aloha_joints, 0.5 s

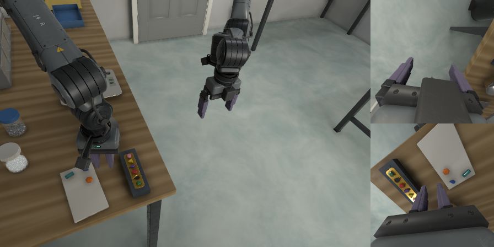R joints 71 56 -91 79 -71 -7 -49, 494 -424 63, 0 0 -100, -34 -94 0, 26. L joints 25 -10 -43 86 26 -114 19, 460 -56 122, 0 0 -100, 0 -100 0, 94. Torso joints 421. Camera 889 -433 654, -57 36 -74, 42 90 12
[0.442, -0.177, -0.755, 1.509, 0.455, -1.988, 0.334, 1.00, 1.239, 0.985, -1.589, 1.378, -1.247, -0.123, -0.850, 0.27, 0.421]

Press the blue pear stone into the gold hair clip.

[0.443, -0.176, -0.755, 1.508, 0.455, -1.988, 0.334, 1.00, 1.149, 1.082, -1.570, 1.352, -1.166, -0.110, -0.728, 0.27, 0.421]
